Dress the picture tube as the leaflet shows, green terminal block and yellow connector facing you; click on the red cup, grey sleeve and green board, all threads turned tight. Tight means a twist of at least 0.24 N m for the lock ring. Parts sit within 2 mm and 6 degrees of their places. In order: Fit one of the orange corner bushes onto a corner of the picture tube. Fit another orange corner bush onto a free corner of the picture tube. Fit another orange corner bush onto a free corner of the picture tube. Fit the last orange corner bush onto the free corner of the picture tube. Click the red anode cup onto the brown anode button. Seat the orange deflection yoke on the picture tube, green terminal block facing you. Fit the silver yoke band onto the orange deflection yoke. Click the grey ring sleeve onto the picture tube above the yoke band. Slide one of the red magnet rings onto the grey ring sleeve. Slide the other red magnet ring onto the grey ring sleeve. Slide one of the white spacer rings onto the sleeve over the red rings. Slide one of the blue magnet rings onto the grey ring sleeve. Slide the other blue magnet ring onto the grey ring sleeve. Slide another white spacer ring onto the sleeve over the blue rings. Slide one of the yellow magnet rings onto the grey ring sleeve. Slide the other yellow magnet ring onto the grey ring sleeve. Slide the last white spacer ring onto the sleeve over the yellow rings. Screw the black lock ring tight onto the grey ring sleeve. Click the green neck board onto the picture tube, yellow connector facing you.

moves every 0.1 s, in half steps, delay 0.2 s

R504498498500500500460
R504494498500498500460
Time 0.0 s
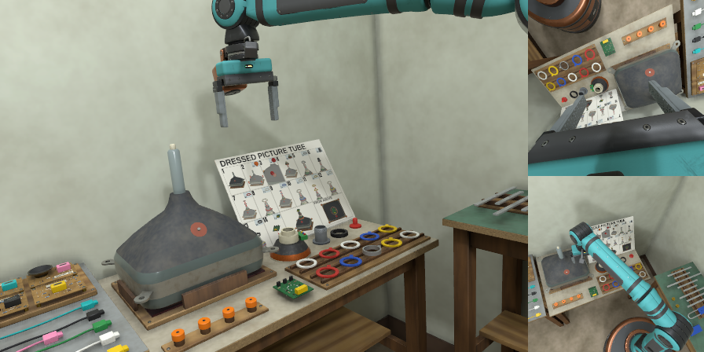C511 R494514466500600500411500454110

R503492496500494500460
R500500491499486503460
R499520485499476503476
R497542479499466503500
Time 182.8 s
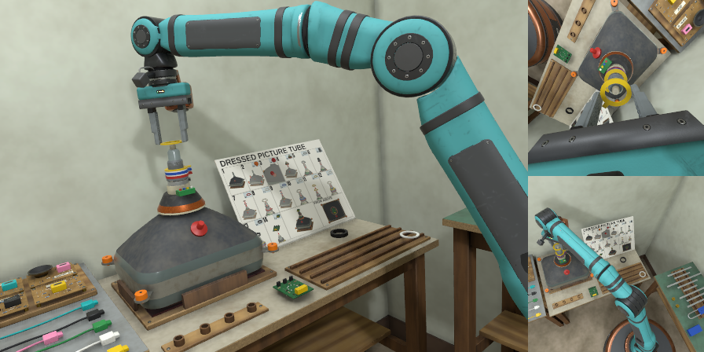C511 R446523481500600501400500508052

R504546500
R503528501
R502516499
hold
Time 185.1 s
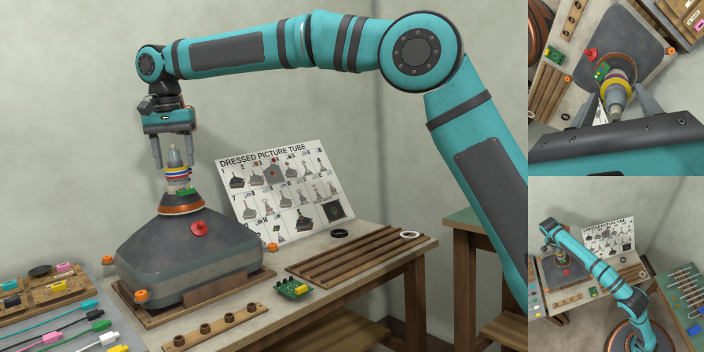C511 R446534481500600501400500507065

R517386502500488500500
R532392505500486500500
R559428511500484500500
R584468516500482500500
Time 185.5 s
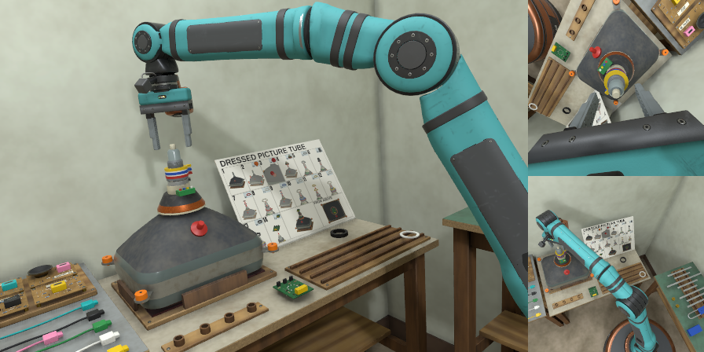C511 R447519481500600501400500502065

R605512521500484500500
R615544524500484500500
R623562524500486500500
R623570524500486500500
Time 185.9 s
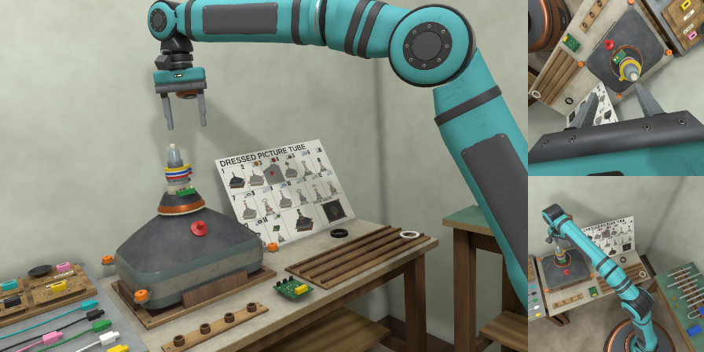C511 R463516484500600501400500491065

R624570523500486500500
R623572524500486500500
R623570524500486500500
R623570524502486499500
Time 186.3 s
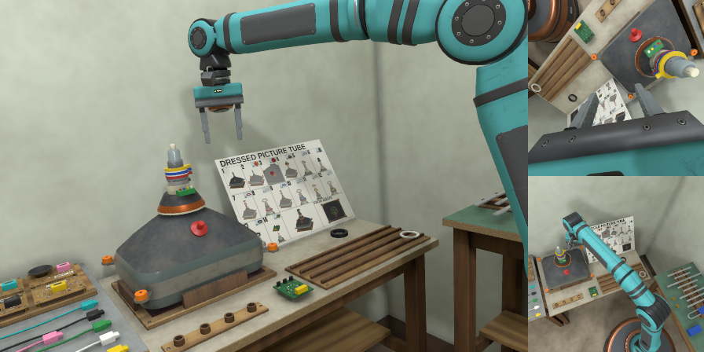C511 R481527488500600500401500484065

R624570526502486499500
R624570523502486499500
R623572524500486500500
R623570524500486500500
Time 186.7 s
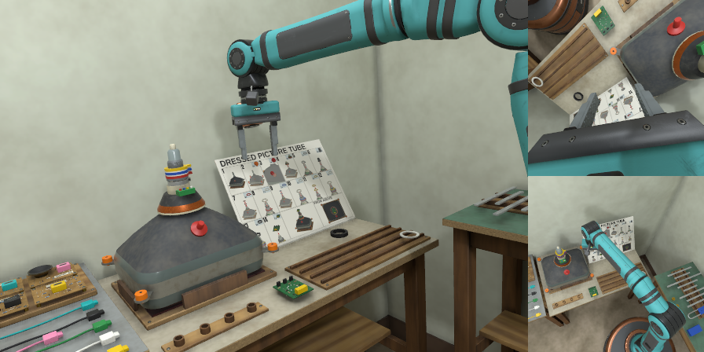C511 R501540493500600500403500476065

R623570524500486500500
R623570524502486499500
R623570524502486499500
R623572524502486499500
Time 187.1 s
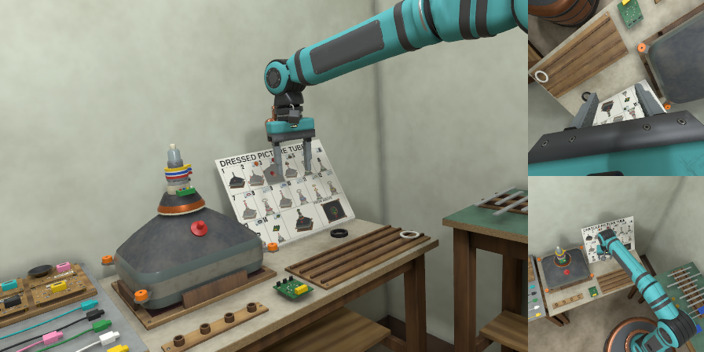C511 R521552497500600500405500468065

R623572524500486500500
R623572524500486500500
R623572524500486500500
R623570524501486497500
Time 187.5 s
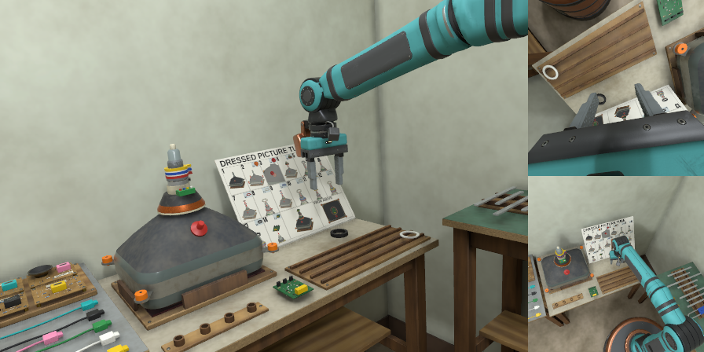C511 R542565502499600500408500460065

R621570525501486497500
R621572525501486497500
R621572525500486500500
R620572524500486500500
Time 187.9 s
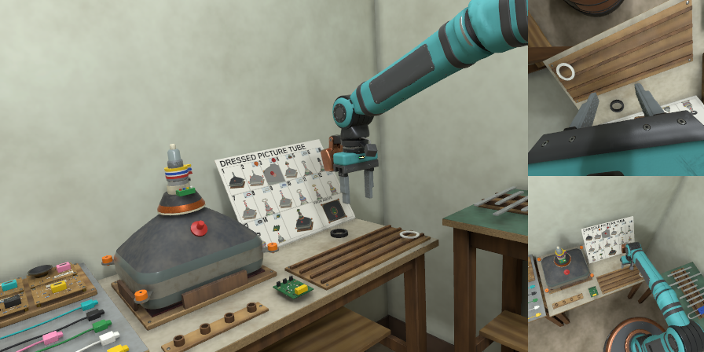C511 R564579507500600500412500452065

R618570525502486499500
R613568523502486499500
R592562518502488499500
R566552512
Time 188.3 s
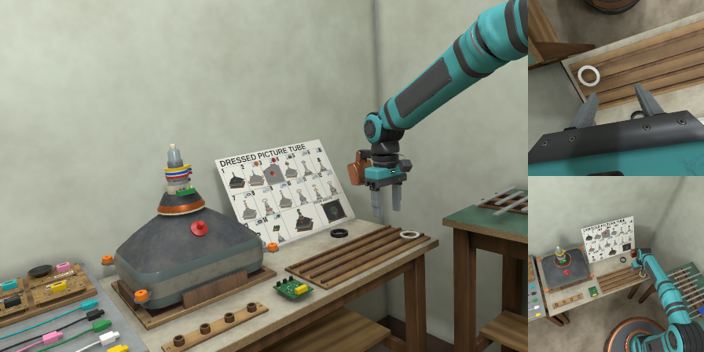C511 R582589511499600500416499446065

R535536506501496497500
R517522502
hold
hold
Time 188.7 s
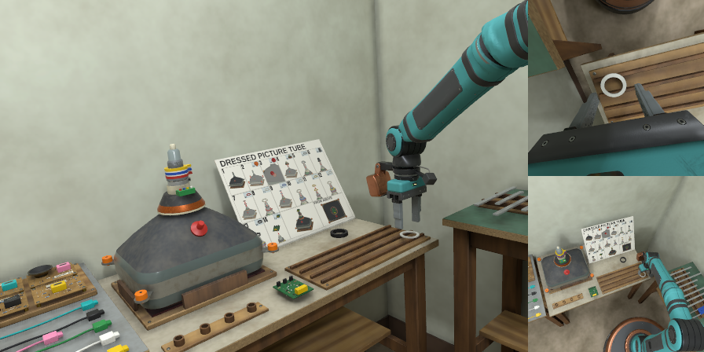C511 R593598513500600500419500442065

hold
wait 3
R497498499
hold
hold
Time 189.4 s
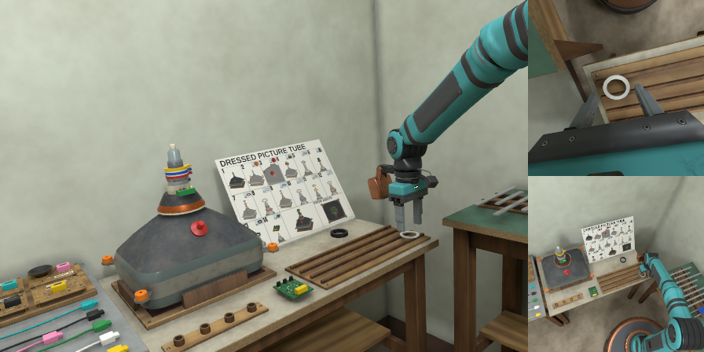C511 R593599513500600500419500442065

R499498498
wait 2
R501508497
R501518497
R501528497
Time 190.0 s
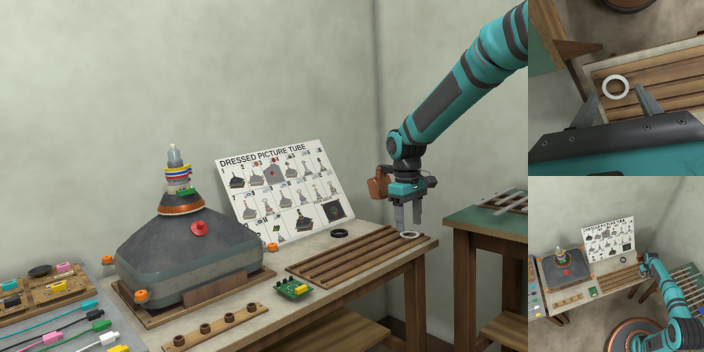C511 R593600513500600500419500442065

R500528500
R501520497
hold
hold
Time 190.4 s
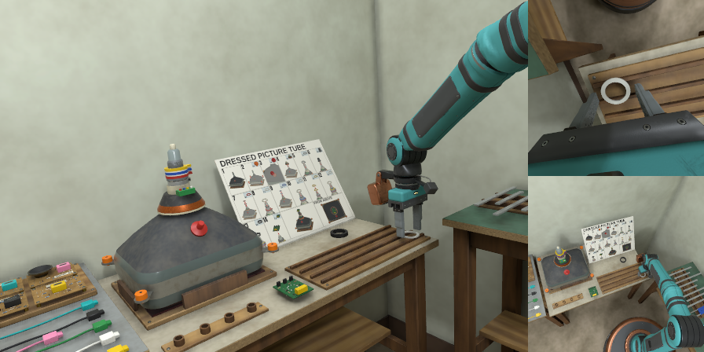C511 R593605513500600500419500442065

R500498500500498500477
hold
hold
hold
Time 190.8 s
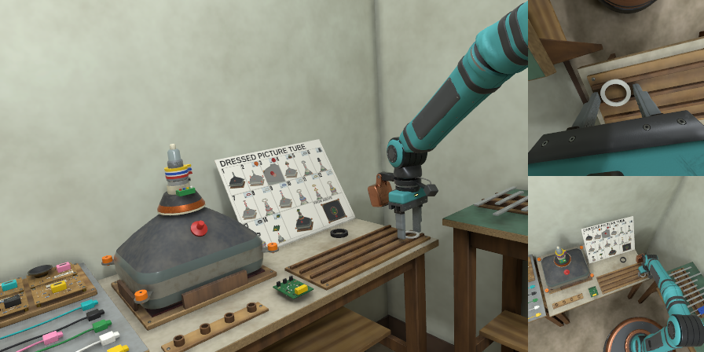C511 R593605513500600500419500441050

R499496498
R496484497
R491470496501502502500
R466450491501506502500
R437438484500510500500
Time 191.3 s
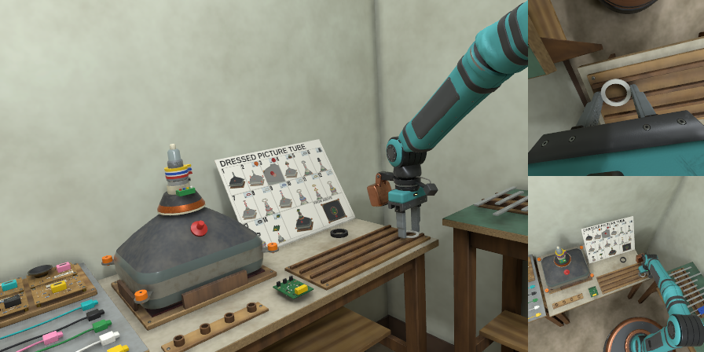C511 R592602513500600500419500442050

R409430479500512500500
R394428476500514500500
R387428473500516500500
R384426472498516501500
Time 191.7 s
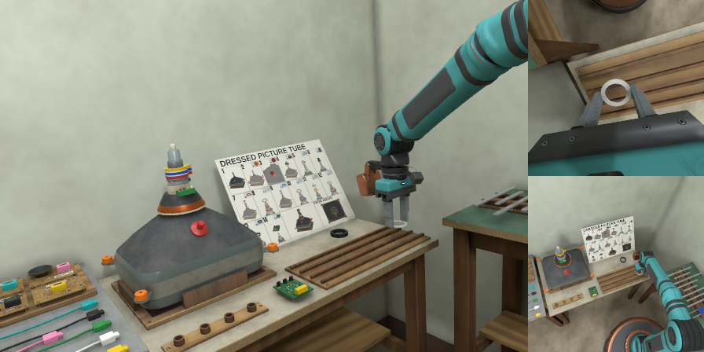C511 R580592511500600500415501447050

R383428473498516501500
R383426473499516503500
R383428473501516502500
R383428473501516502500
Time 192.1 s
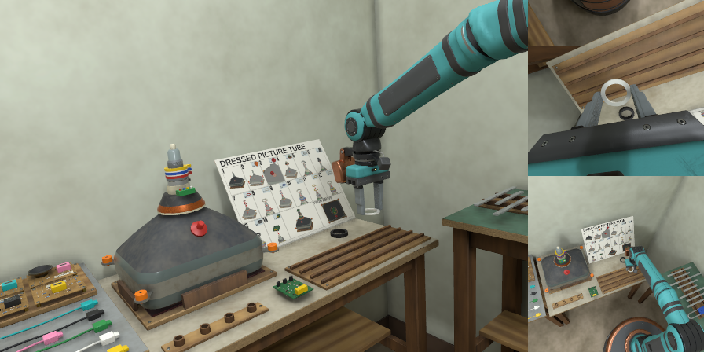C511 R560580506501600500411501455050

R384428474498516501500
R384428474498516501500
R384426474498516501500
R385426474501516502500
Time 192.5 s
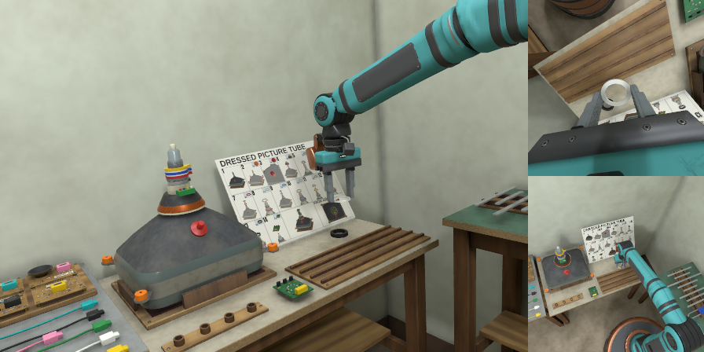C511 R538567501501600500406501465050

R385428474501516502500
R385428474501516502500
R385428474498516501500
R385428474498516501500
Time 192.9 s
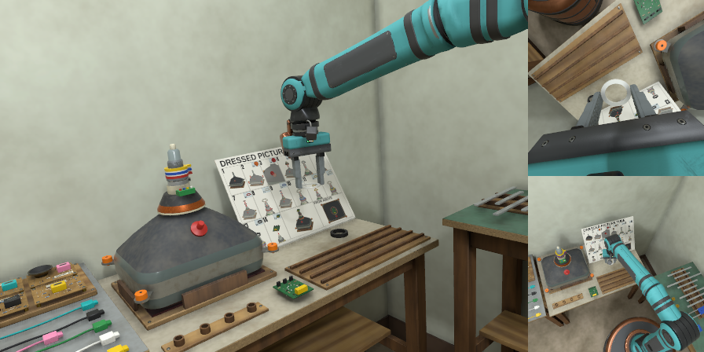C511 R518555497500600501404501474050

R385428474498516501500
R385428474500516500500
R385426474500516500500
R385428474501516502500
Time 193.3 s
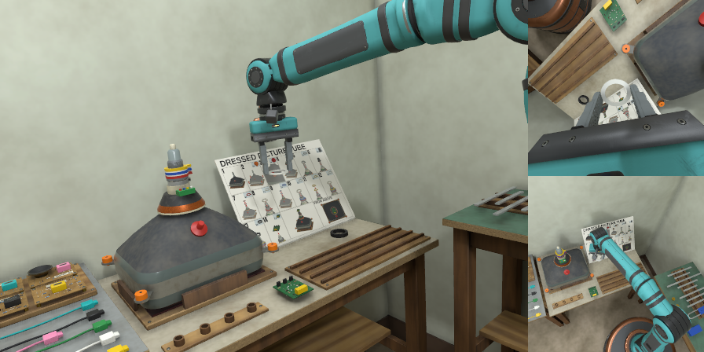C511 R501544493501600500402501482050

R385426474499516503500
R385428474499516503500
R385428474498516501500
R385428474500516500500
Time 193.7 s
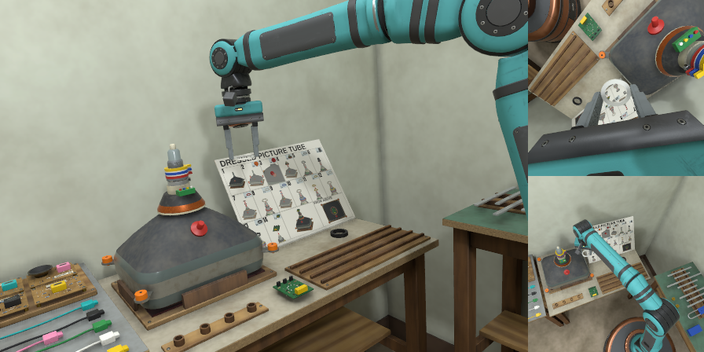C511 R481532488500600500400500491050

R388428474500516500500
R388430474500516500500
R391442475498516501500
R399460478498516501500
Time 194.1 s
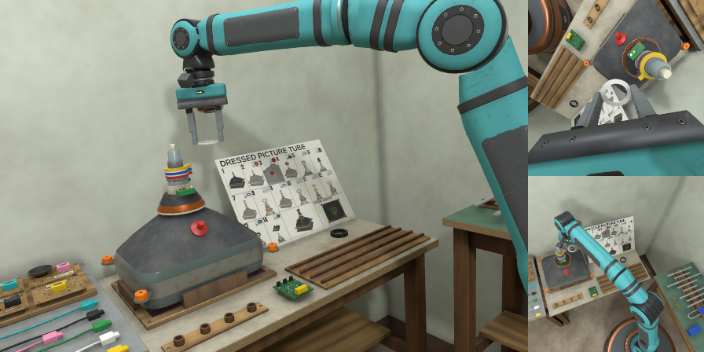C511 R462521484501600501400501501050

R424488482498514501500
R450510488501510502500
R478520494501506502500
R494516497501504502500
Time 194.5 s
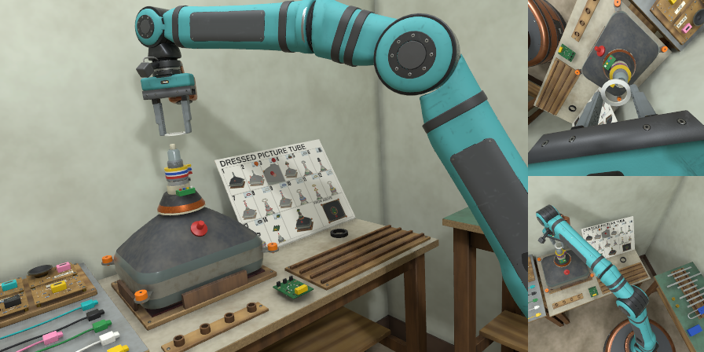C511 R446518481500600500400500509050

hold
hold
hold
hold
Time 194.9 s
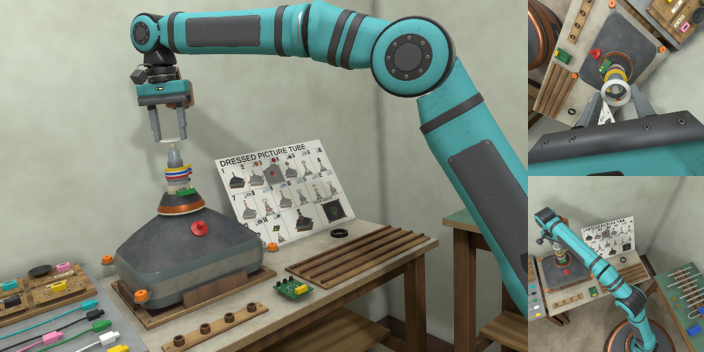C511 R446520480500600500401500511050

hold
hold
R505496502
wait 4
R504506498
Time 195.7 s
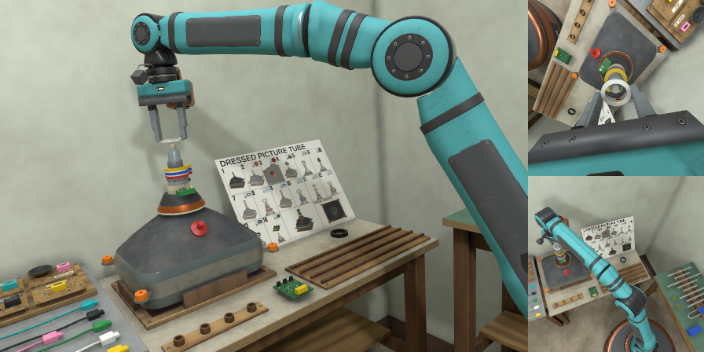C511 R446520481500600500401500511050

R504520498
R504540498
R502556499
R502556499
R502546499
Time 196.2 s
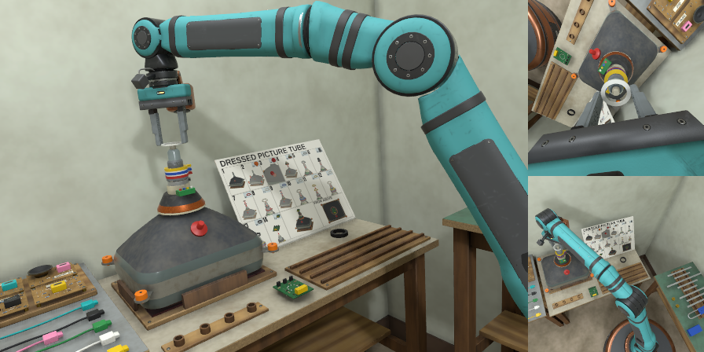C511 R446525481500600500401500511050

R504528498
R504516498
hold
hold
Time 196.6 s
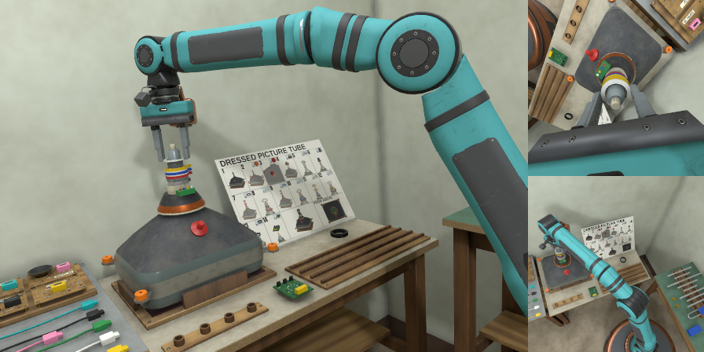C511 R446532480500600500401500511050

R503498501
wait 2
R504500498
R504504498
R504508498
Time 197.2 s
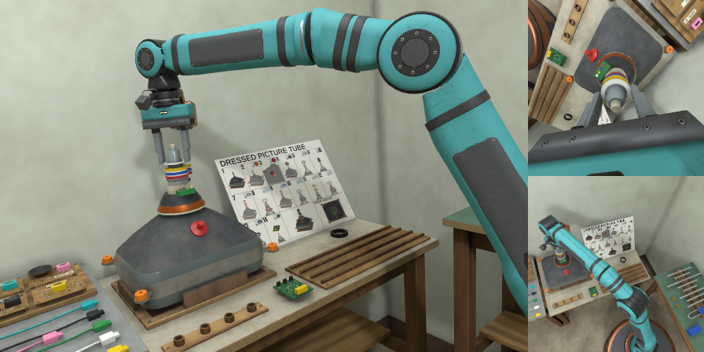C511 R446533481500600500401500511050

R502510499
hold
R502502499500500500515
hold
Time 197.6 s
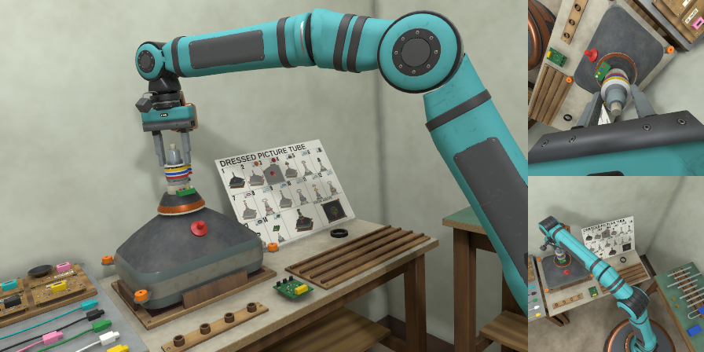C511 R446535481500600500401500511050

hold
hold
R503494501
R504484500500496500500
R504466500500490500500
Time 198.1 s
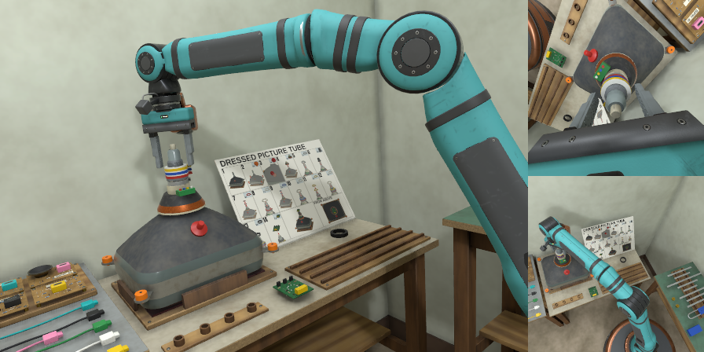C511 R446535481500600500401500511065

R511438503500480500500
R520416507500470500500
R537414518500462500500
R556426528500458500500
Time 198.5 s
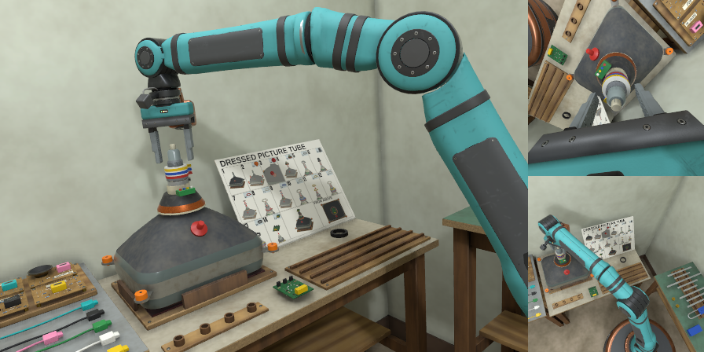C511 R447527481500600500400500501065

R579456541500456500500
R597484549500456500500
R610512556500456500500
R613530557500454500500
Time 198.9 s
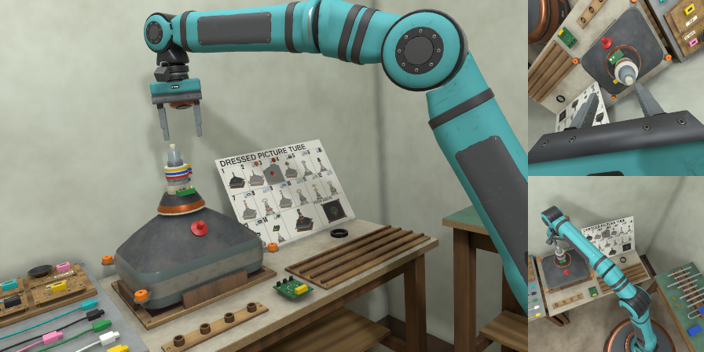C511 R456518486500600500402500479065

R610544556500454500500
R608554555500452500500
R604564553500452500500
R601572552501452502500
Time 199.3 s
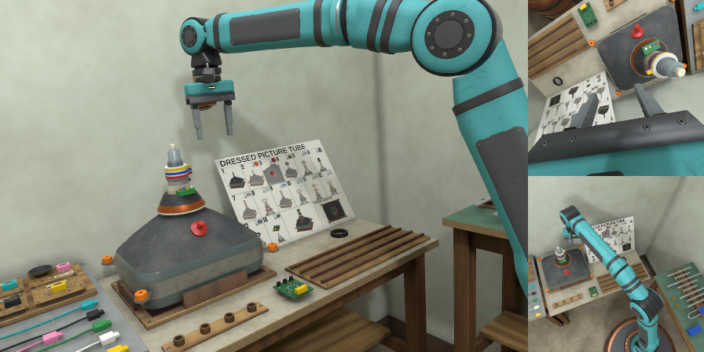C511 R474524496500600500411500454065

R597578549502454499500
R596582550502454499500
R595584549502454499500
R595584549500454500500
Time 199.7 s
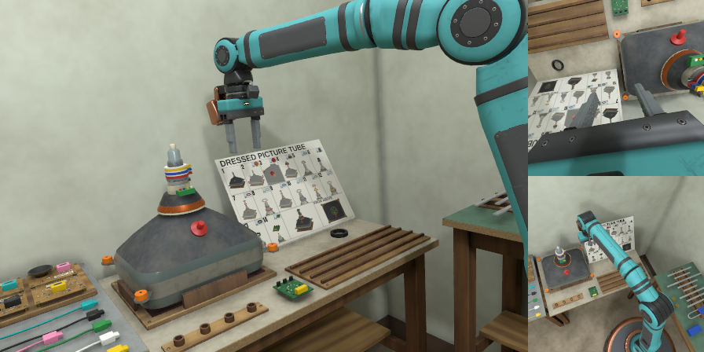C511 R491536505500600500427500431065

R594584547500454500500
R592586548500454500500
R592586548500454500500
R592584548500454500500
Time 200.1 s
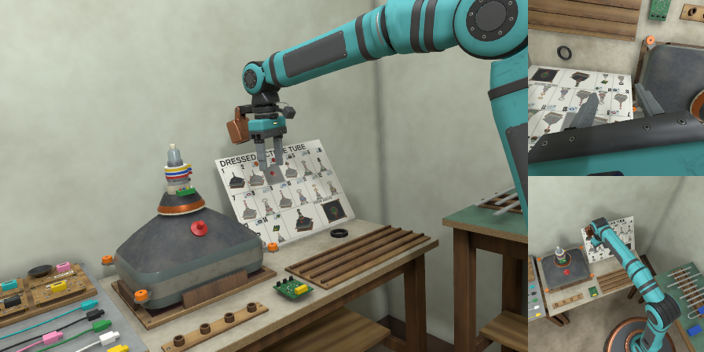C511 R506551514500600500448500414065

R594584547500454500500
R592586548502454499500
R592586548502454499500
R592586548502454499500
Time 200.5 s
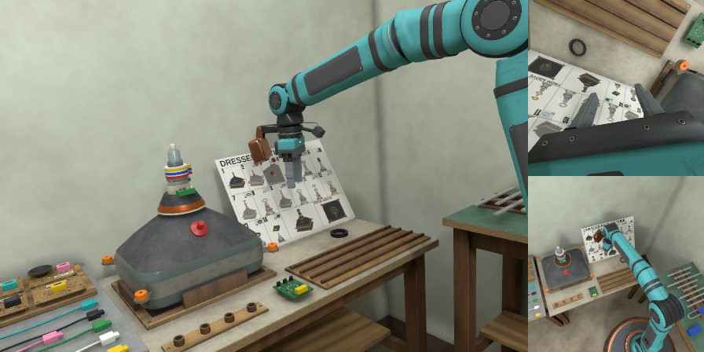C511 R523568523500600500477500403065

R592586548500454500500
R588590545500454500500
R579594541500456500500
R568594533500460500500
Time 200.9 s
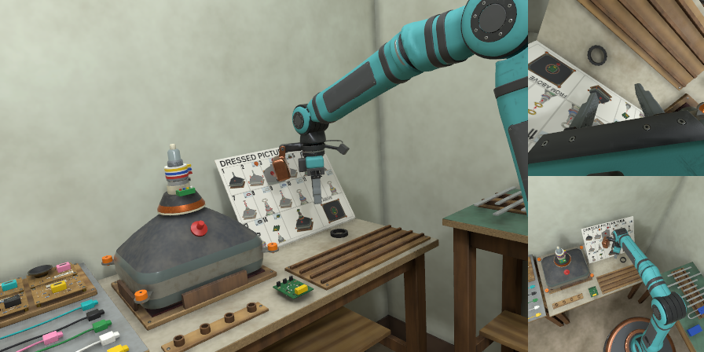C511 R538583531500600500504500400065

R549580523500468500500
R530564513502476499500
R515542506502486499500
R505524502502492499500
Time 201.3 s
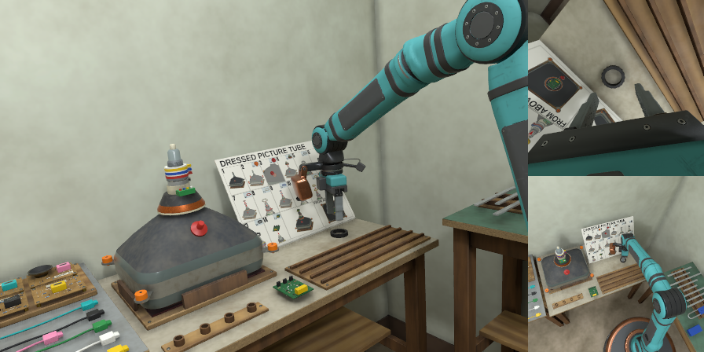C511 R547596536500600499522499403065

hold
hold
hold
hold
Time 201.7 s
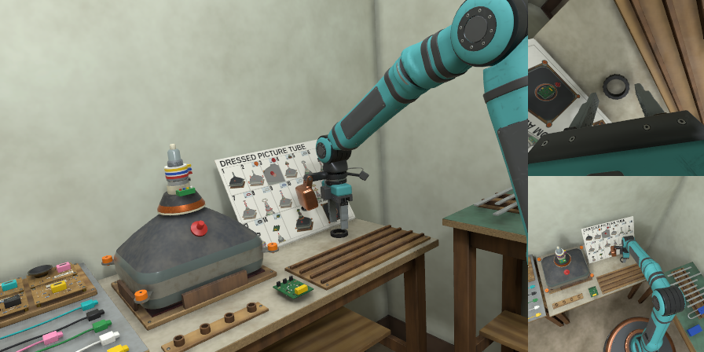C511 R548601537500600500527500404065

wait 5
R498498496
hold
hold
hold
hold
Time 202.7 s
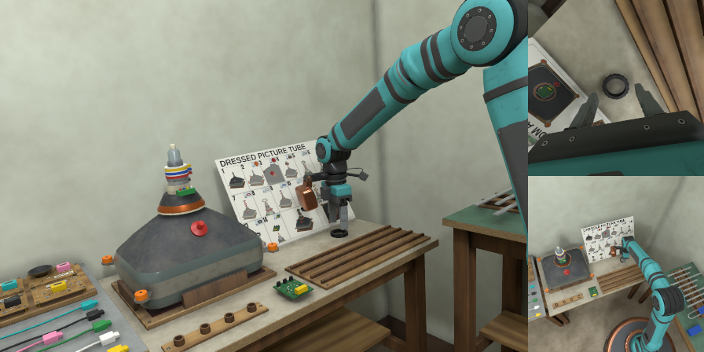C511 R548601537500600500527500404065

R500512500
R499524498
R499536498
R499534498
R502524499
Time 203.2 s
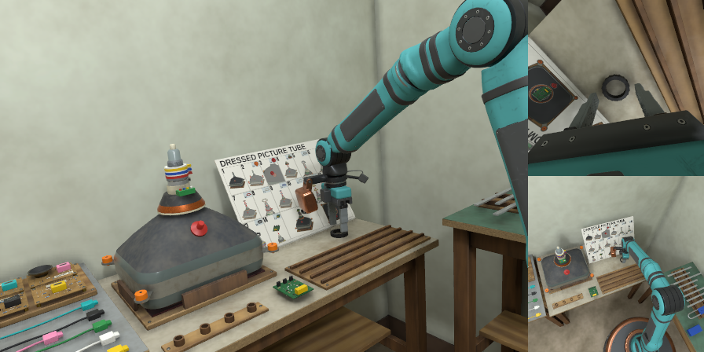C511 R548605537500600500527500404065

hold
R502502499
R499498498500500500475
hold
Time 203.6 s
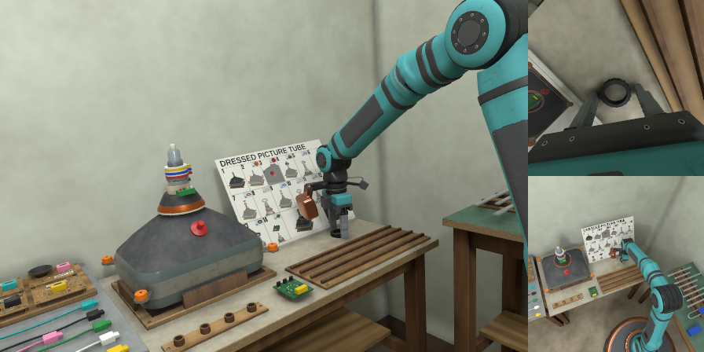C511 R548608537500600500527500404065

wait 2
R502496499
R502484499501498502500
R498468496501496502500
R484440491500488500500
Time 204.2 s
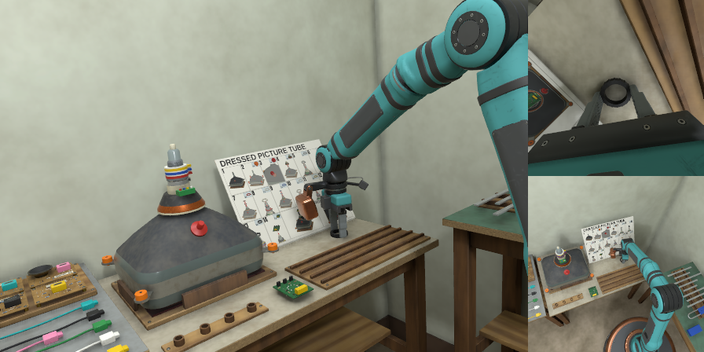C511 R548608537500600500527500404049

R466418480500480500500
R444404469500474500500
R427402458500470500500
R414406451500468500500
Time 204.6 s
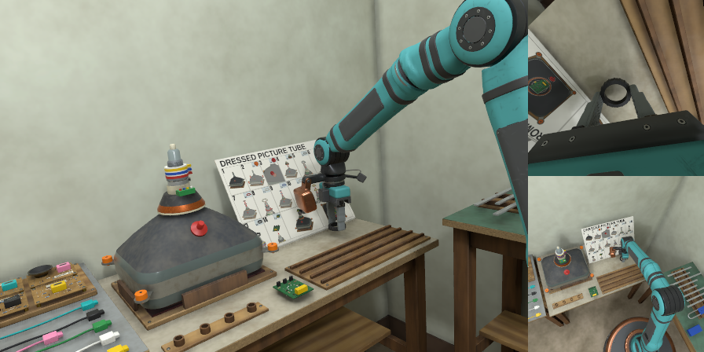C511 R543596534500600500537500407049

R408412448498468501500
R405414447498468501500
R405414447498468501500
R405416447500466500500
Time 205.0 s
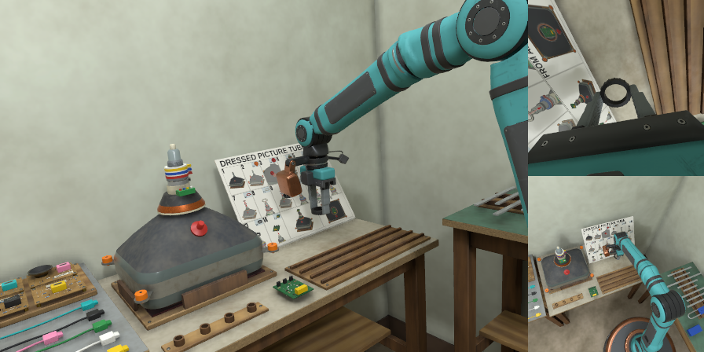C511 R530583527500600500551500414049

R405414447500466500500
R405416447500466500500
R405416447498468501500
R405416447498468501500
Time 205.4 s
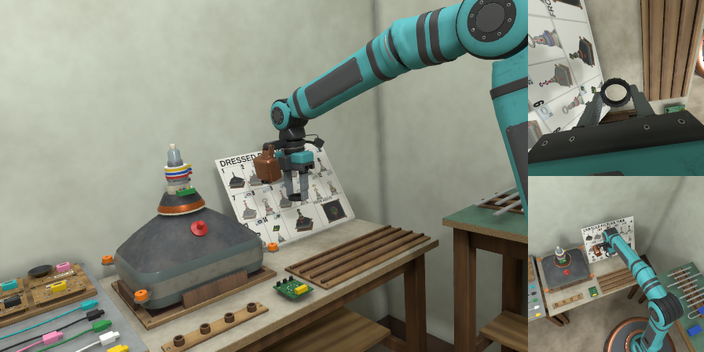C511 R512567517500600500569500427049

R405414447498468501500
R404414445500468500500
R405416447501468502500
R407416446501468502500
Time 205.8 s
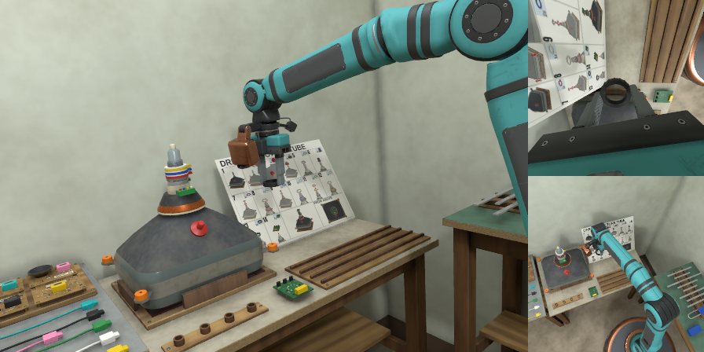C511 R496553508501600500581499442049

R408416448498466501500
R407414446498466501500
R405414447498468501500
R407414446500468500500
